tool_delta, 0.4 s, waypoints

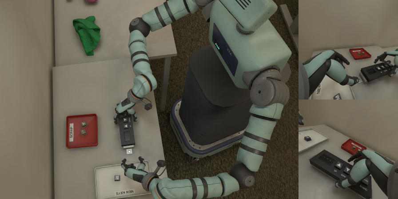R -102 1189 433, 6 92 -39, -99 0 -14, 45, tips 13 0 105, 13 79 106, 5 37 61. L -66 1133 257, -11 64 76, 99 0 14, 29, tips 12 -11 104, 12 -68 105, 5 -37 63. Camera 1239, 0 91 41, 100 0 0

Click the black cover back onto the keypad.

R478490436500517500500t500500500i500500500m500500501 L500500500500500500499t500500500i500500500m500500500
